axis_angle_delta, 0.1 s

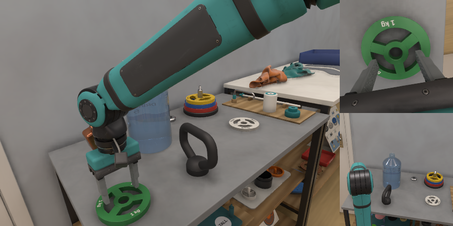R 432 399 43, 0 0 -100, -43 90 0, 69. Base. Camera -13 358 394, 91 -20 -35, -24 -97 -7

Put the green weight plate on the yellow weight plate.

position: 0.0 -0.1 -1.9
base: 0.0 0.0 0.0
